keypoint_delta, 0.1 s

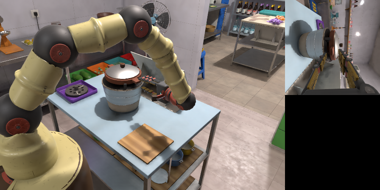R 18 535 989, -62 13 77, -9 -99 10, 44. Base. Camera 1569, 1 52 85, 100 -1 0

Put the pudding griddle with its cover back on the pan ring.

R509475489509555487493478507 B500500500
